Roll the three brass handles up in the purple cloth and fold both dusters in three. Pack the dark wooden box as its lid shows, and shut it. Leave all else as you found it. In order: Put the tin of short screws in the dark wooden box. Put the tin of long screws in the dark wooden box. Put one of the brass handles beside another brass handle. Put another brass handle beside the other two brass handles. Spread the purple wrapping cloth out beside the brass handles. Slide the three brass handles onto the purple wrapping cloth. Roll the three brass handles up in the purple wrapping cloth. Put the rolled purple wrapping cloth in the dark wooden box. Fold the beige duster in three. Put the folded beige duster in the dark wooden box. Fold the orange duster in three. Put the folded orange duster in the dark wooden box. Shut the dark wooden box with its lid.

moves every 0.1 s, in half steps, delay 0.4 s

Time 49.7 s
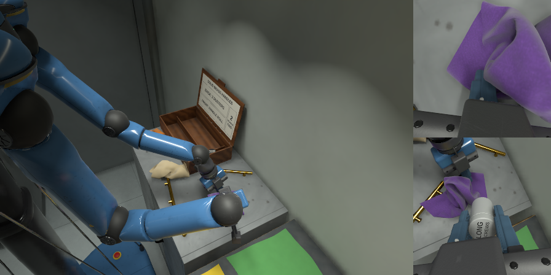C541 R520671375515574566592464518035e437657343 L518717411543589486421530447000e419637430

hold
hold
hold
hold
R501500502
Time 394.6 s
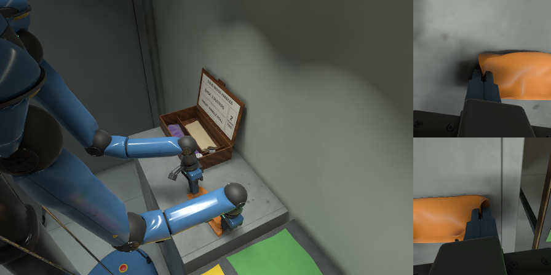C541 R517715377493599514554515417002e448655337 L487716417509599486554483418003e402653422

R499474498 L498472501
R501478498 L498476501
R502486499 L499486502
hold
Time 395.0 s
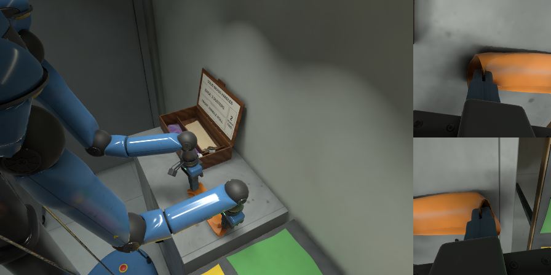C541 R517710376492599513554515417002e448655337 L487710418509599486554483418003e401653422

hold
hold
R501480502501502498500 L505480504502502499500
R505462504504504495500 L508462507504504495500
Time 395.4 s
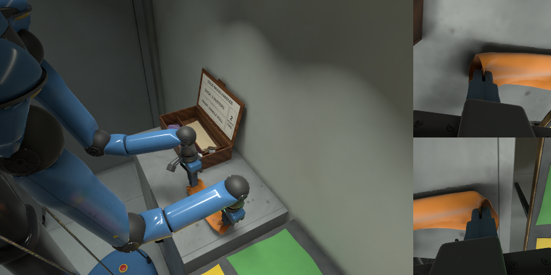C541 R517706376492599513554515417002e448655337 L486706418509599486554483418003e401653422

R507458506504504495500 L512458510504504495500
R508460509504502495500 L513462512504502495500
R512462510504502495500 L515462513504502495500
R512466510504504495500 L515464513504504495500
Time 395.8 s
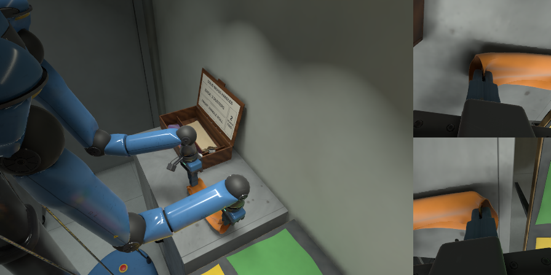C541 R518703377494599514554515417002e448655337 L487703419510599487553484417003e402653422

R513468512504504495500 L518468516504504495500
R513470512504502495500 L518472518504502495500
R515472513504502495500 L519472520504502495500
R516474517504504495500 L519474520504504495500
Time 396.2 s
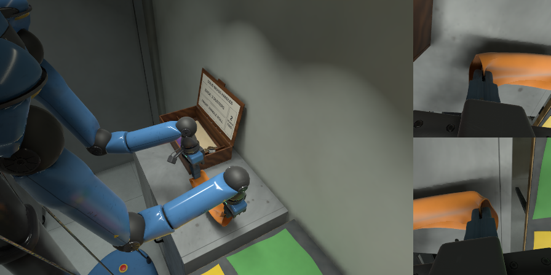C541 R520695378498599517552515416002e449654337 L490695421514598489551484415003e404652423

R517476522502504494500 L520476523504504495500
R519478522502504494500 L523478528504504495500
R519480526504504495500 L525480530504502495500
R521482529504502493500 L526482533504502493500
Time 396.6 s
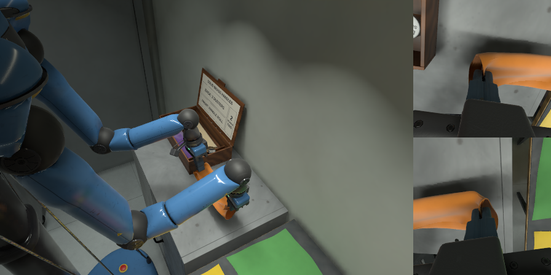C541 R523688381503598520551516415002e452653339 L495688426518598492548484414003e407651424

R523482530504502493500 L527482535504504493500
R521486529504504495500 L525486534504504495500
R513490518 L515492521
L505498506
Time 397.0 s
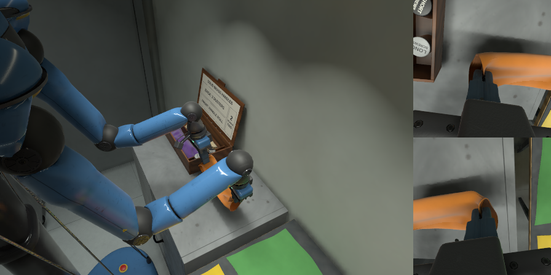C541 R527684387507597522549515414002e455652342 L500684432522597494545484412003e412649426

hold
hold
R498500499
R500500500
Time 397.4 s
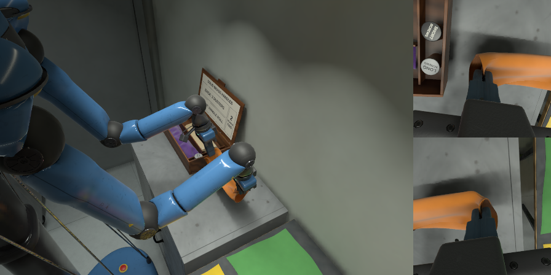C541 R531681392511597523548515414002e457651344 L504681437524597495543484411003e414647428

hold
hold
hold
hold
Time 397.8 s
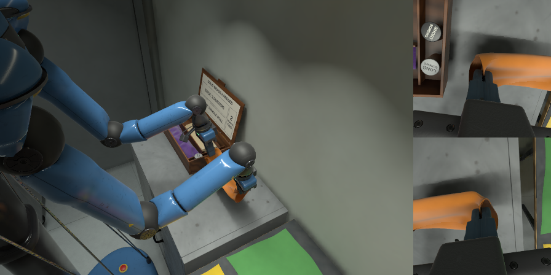C541 R531681392511597523548515414002e457651344 L504681437525597495543484411003e414647428

B500505500
B500514500
B500525500
B500535500
